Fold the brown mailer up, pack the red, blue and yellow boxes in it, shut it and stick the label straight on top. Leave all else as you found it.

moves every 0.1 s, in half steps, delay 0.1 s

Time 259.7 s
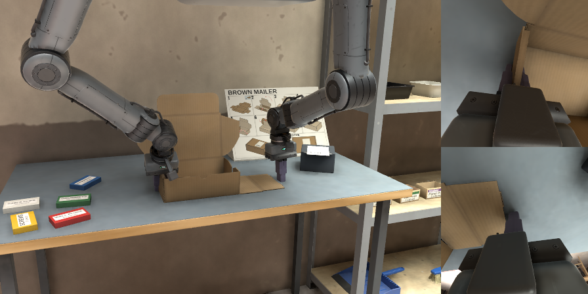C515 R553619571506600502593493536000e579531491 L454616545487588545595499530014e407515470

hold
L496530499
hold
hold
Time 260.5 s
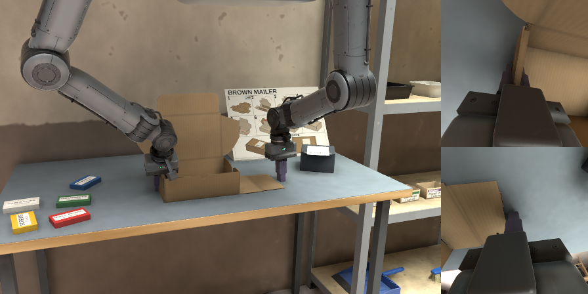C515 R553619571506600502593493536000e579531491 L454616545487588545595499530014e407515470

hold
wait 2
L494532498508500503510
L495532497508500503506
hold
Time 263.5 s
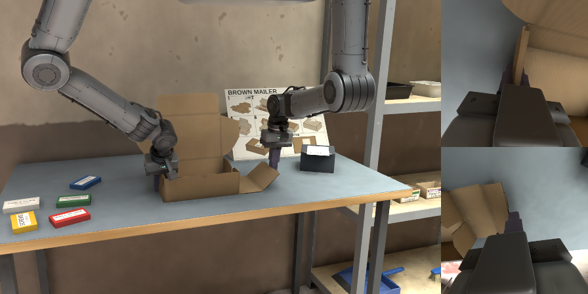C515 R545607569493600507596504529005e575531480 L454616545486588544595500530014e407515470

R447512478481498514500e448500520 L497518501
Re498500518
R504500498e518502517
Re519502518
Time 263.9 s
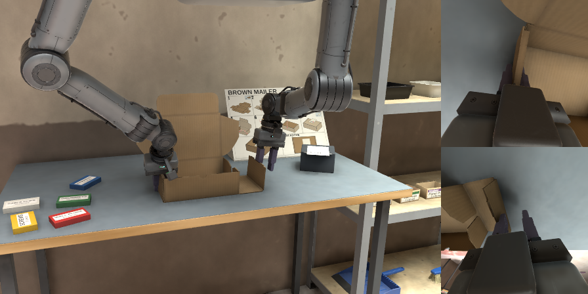C515 R538608567487599496595514529034e564531485 L454616545486588545595500530014e407515470

R499502497e521500519
Re523500523
R493494496497500508517e499500519
R480478494493500522500e448498513
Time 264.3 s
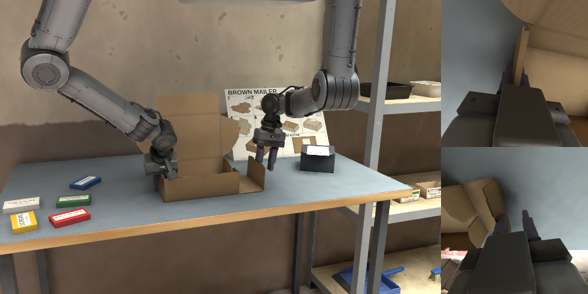C515 R537607567486599496594515529034e570531489 L454616546486588545595500530014e407515470

R472476491492500526500e434496516
R483488493496500517500e479498520
R497498498e525500524
Re545500526
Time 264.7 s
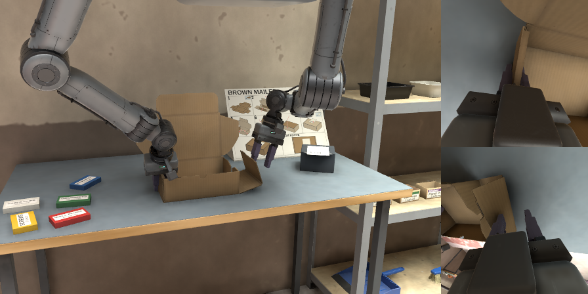C515 R534603565473596492592528528049e562531492 L454616546486588545595500530014e407515470

Re550498526
Re552496526
Re556494528
Re557490529
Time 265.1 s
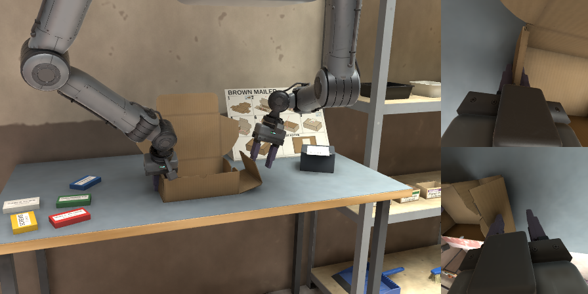C515 R534604565473596492592528528050e573531498 L454616546486588545595500530014e407515470

Re556488531
Re557484534
Re553482536
Re550478536
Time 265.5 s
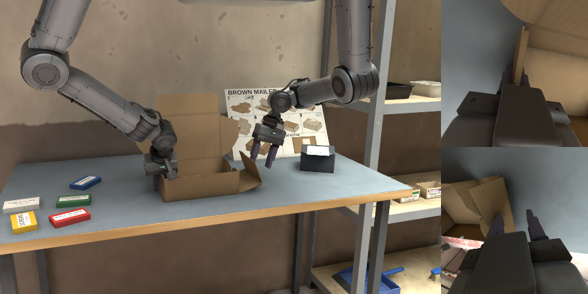C515 R534604565473596492592528528050e586528504 L454616546486588545595500530014e407515470

Re549476538
Re545474540
Re541472542
R500500500499498502510e537468542
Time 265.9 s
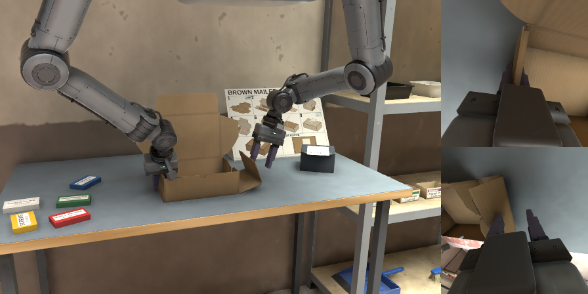C515 R533604565473596492592528528050e597523513 L454616546486588545595500530014e407515470

R485494494496500509500e528474534
R461486486493500524513e513488513
R443488481489500534500e496504495
R435496478488500535495
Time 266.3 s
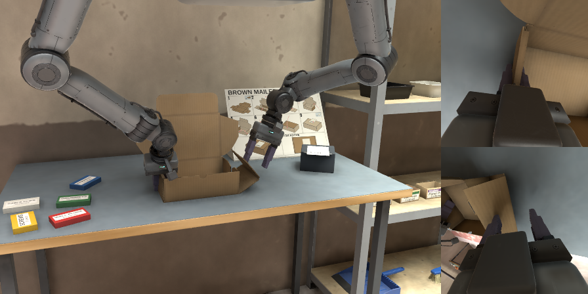C515 R528602564462592488587540528063e603518519 L454616546486588545595500530014e407515470

R437504479491500528500
R443506481495500514486
R449506482500500500500
R455504484505500489484
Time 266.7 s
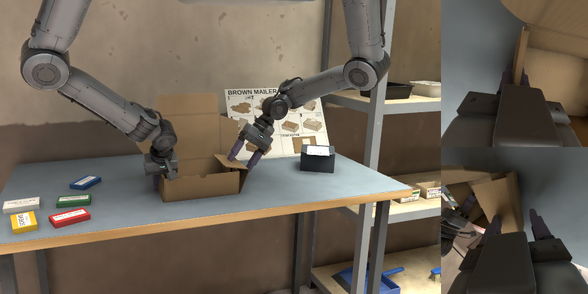C515 R514602559447583483579555525060e597521518 L454616546486588545595500530014e407515470

R465504488507500478500
R475506490509500470505
R485510494511500466500
R492516497511500466507
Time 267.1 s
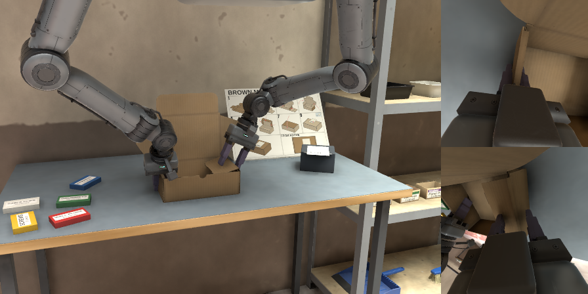C515 R507603557463592489588539528047e591523518 L454616546486588545595500530014e407515470

R497518498512500465500
R497516498514500466503
R500514500515502471495
R505512503517502482500
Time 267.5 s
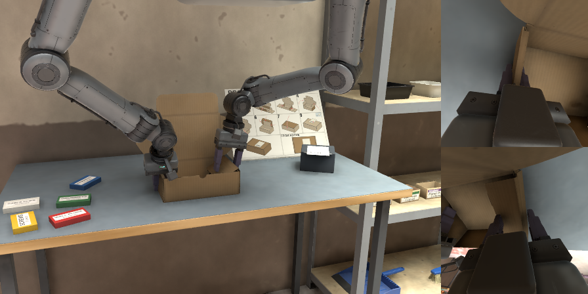C515 R505606557487599498594513530054e582523521 L454616546486588545595500530014e407515470

R505512506517500490500
R505512506517500490488
R504514512522502496500
R504522515530500506490
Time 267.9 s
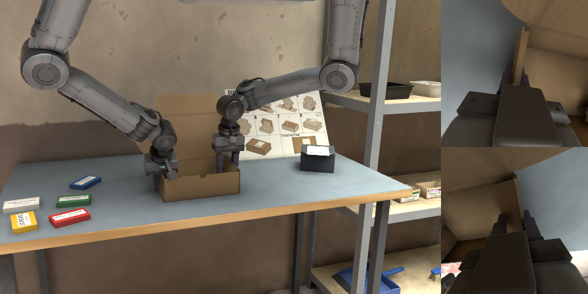C515 R506608558496599511595501530039e581523521 L454616546486588545595500530014e407515470

R506524516534500511487
R504522515534500511490 L500520500506502502517
R507518514534500511490
R505512513534500511500
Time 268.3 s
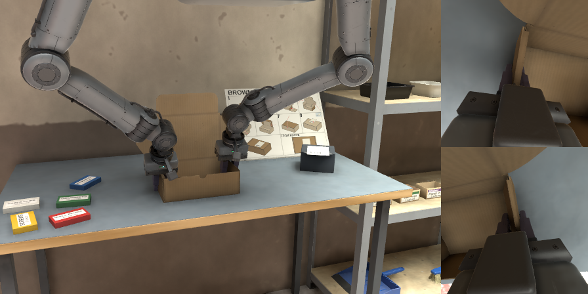C515 R507612562489593535595500530022e591519526 L454616546486588545595500530014e407515470

R507508512526500508493 L502492494
L504452483e468480493
L506416480e453470487
Re494498505 L504400483e455468481
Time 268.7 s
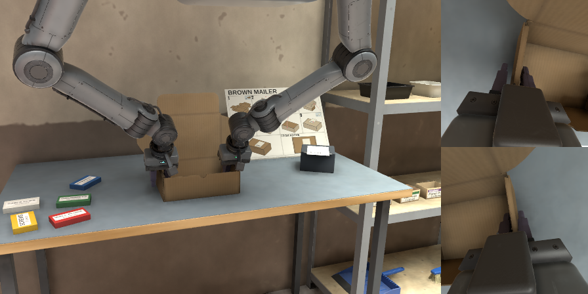C515 R508612563484587547595501530018e593516530 L455608543486587546596500530031e404514469

R502506501 L506426487
R502506501501500498491 L503468495
R502506501501500498491
hold
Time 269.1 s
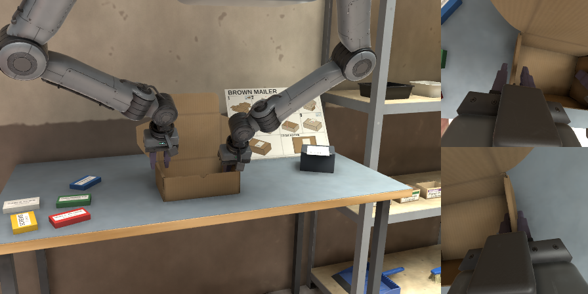C515 R508613563485586548595500530015e592516531 L455596541486587547596500529031e398509466

L500500500
hold
R500500500500500500500
hold
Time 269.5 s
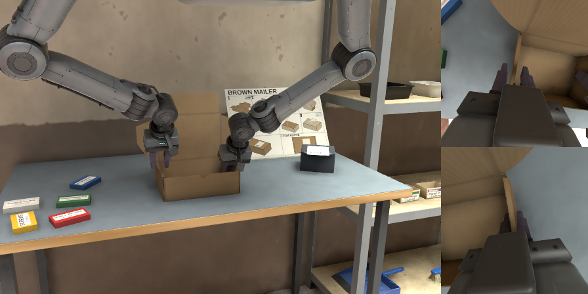C515 R508613563485586548596500530015e592516531 L455596541486587548596500530031e398509466

hold
hold
hold
hold
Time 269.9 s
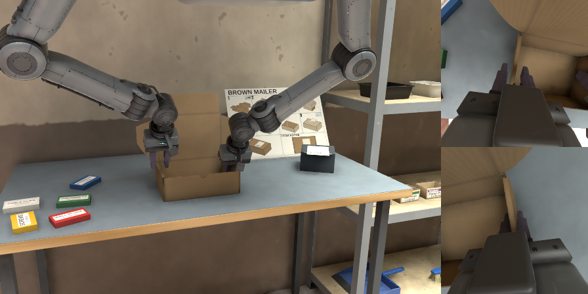C515 R508613563485586548596500530014e592516531 L455596541486587548596500529031e398509466

hold
R500500500500500500510
R500500500500500500503
hold
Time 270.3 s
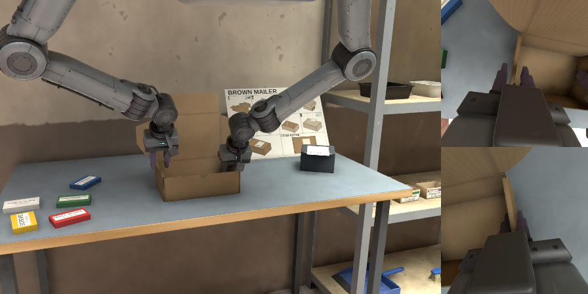C515 R508613563485586548596500530014e592516531 L455596541486587548596500530031e398509466

hold
hold
hold
hold
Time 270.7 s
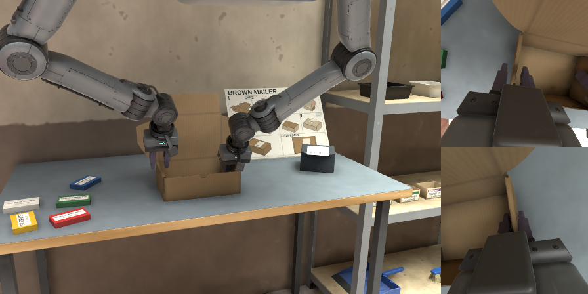C515 R508612563485586548595501530019e592516531 L455596541486587548596500530031e398509466

R500502507500500500491 L479492464
R499502512500500500491 L458484430
R497502505500500500492 L446488422499502502500
R499502502501500498492 L450494435496508502540
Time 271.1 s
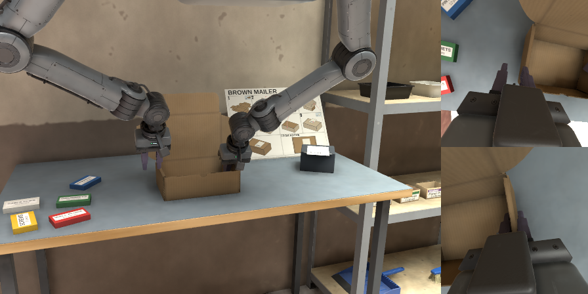C515 R508613565484586548596501530015e592515531 L449594531486587547596500529031e392505461

R502502501501500498493 L457500449489516505540
L461504461484524509540e474468482
L464508468483528510540e477470491
L461512469482528509540
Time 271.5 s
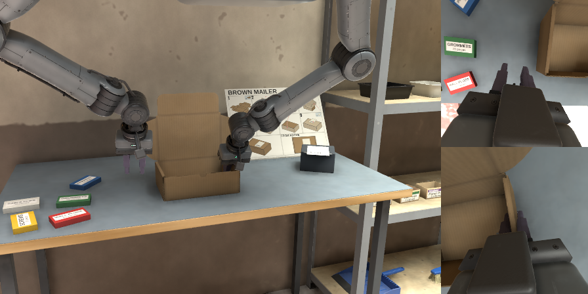C515 R508613565485586548596501530014e592516531 L440594520488590542599507515036e384497454

L460514470483530508528
L459514472483530508500
L460514470483528508500
L460514470484530506500
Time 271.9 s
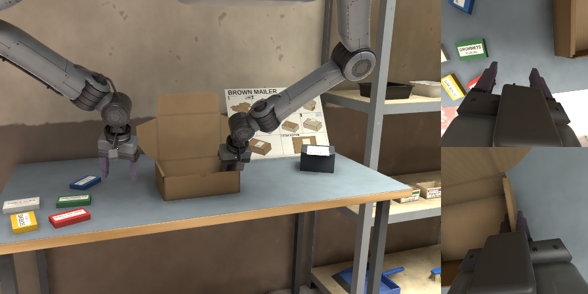C515 R508613565485586548596500530014e592516531 L431597514490594532599514491071e380491452

L460514470483530503500
L460514470483530503500
L460514470483530503500
L461514471483530503500
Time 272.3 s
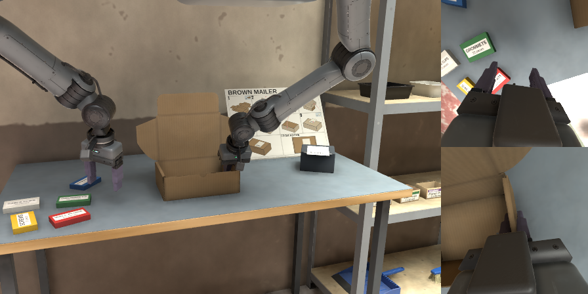C515 R508613565485586548595500530014e592516531 L422600507494597522593514466071e377486451

L459514472486530503500
L459514472486532500500
L460514470486532500500e493484507
L461514471486530500500
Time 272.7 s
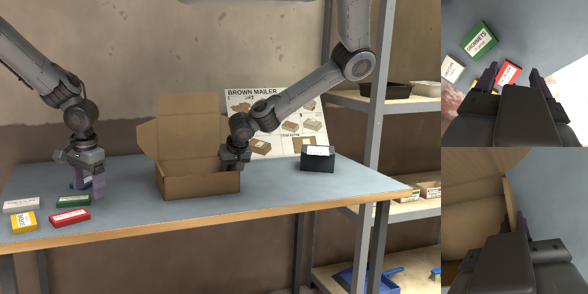C515 R508613565485586548595500530013e592516531 L413603501497599512582510443071e376483450

L461514471486530500500
L461514471487532498500
L468510476489526498500
L477506484492516497500
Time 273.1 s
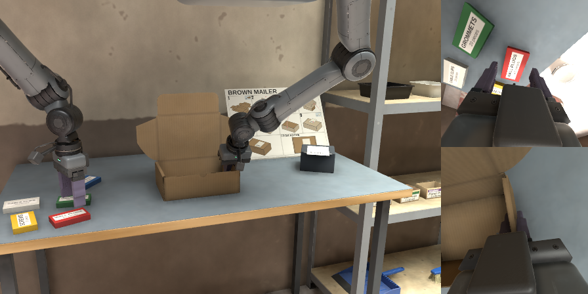C515 R508613565485586548595500530013e592516531 L404606494499600503566502425071e374480451

L490504493496508499500
L497502498
hold
hold
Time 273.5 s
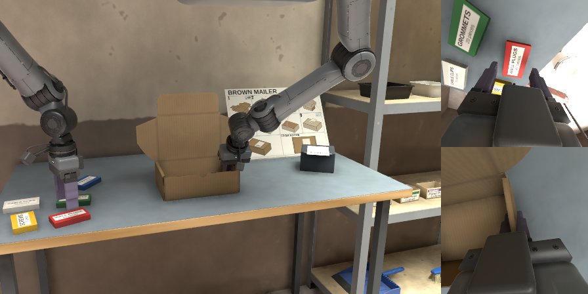C515 R508613565485586548595500530013e592516531 L402607493500600500562500422071e374480451

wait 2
L501498503
hold
L501500503
hold
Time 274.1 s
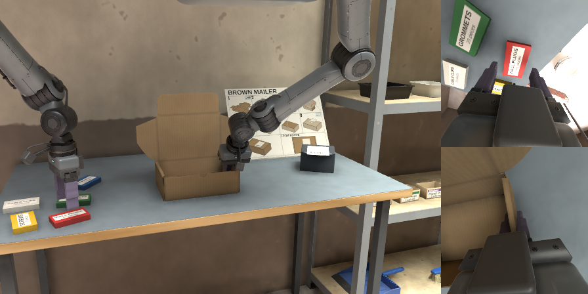C515 R508613565485586548595500530013e592516531 L402607493500600500562500422071e374480451

hold
hold
R497500501e504512476
Re506526451
R499502497e506528441
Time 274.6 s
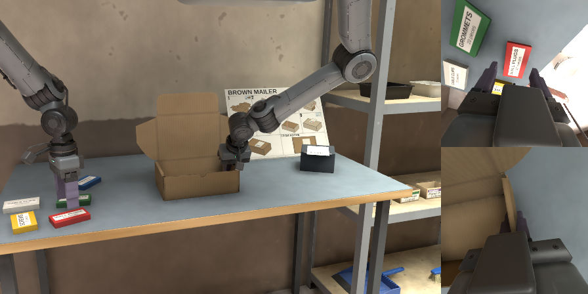C515 R508613565485586548595500530013e592517529 L402607493500600500562500422071e374480451

Re503528439
Re498528436
Re493526435
Re487524433
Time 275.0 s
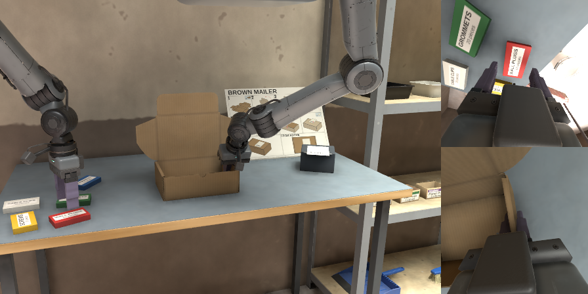C515 R508613565485586548595500530013e593523516 L402607493500600500562500422071e374480451

Re481522432
Re476520433
Re470518434
Re474512449
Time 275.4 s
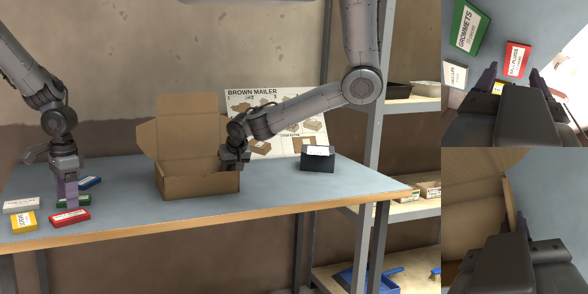C515 R508613565485586548595500530013e589528501 L402607493500600500562500422071e374480451

hold
hold
R501508498500500500506
R501516498
